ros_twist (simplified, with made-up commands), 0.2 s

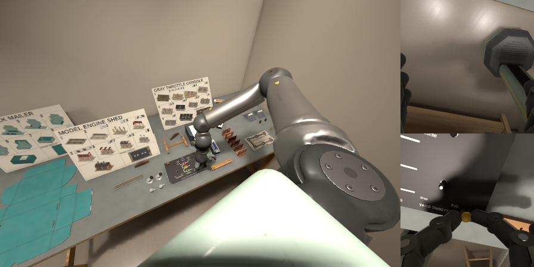R 410 -263 57, 0 -2 -100, 18 -98 2, 9, tips 0 -15 144, 23 82 144, 0 11 146, -23 80 144. L 317 483 384, 0 0 -100, 0 -100 0, 126, tips 0 76 145, 23 -74 147, 0 -74 147, -23 -74 147. Base. Head -34 49. Camera 119 -45 740, 54 -37 -75, -57 -82 0

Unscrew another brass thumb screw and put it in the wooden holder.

right_twist: {linear: {x: -0.002, y: 0.000, z: 0.000}, angular: {x: 0.00, y: 0.02, z: 1.58}}
right_gripper: {position: 0.000}
right_thumb: {thumb_x: 0.000, thumb_y: -0.013, thumb_z: 0.007}
right_index: {index_x: 0.000, index_y: 0.008, index_z: -0.003}
right_middle: {middle_x: 0.000, middle_y: 0.029, middle_z: 0.015}
right_ring: {ring_x: 0.000, ring_y: 0.005, ring_z: -0.001}
left_twist: {linear: {x: 0.000, y: 0.000, z: 0.000}, angular: {x: 0.00, y: 0.00, z: 0.00}}
left_gripper: {position: 0.126}
left_thumb: {thumb_x: 0.000, thumb_y: 0.000, thumb_z: 0.000}
left_index: {index_x: 0.000, index_y: 0.000, index_z: 0.000}
left_middle: {middle_x: 0.000, middle_y: 0.000, middle_z: 0.000}
left_ring: {ring_x: 0.000, ring_y: 0.000, ring_z: 0.000}
cmd_vel: {linear: {x: 0.000, y: 0.000}, angular: {z: 0.00}}
head: {pan: 0.00, tilt: 0.00}
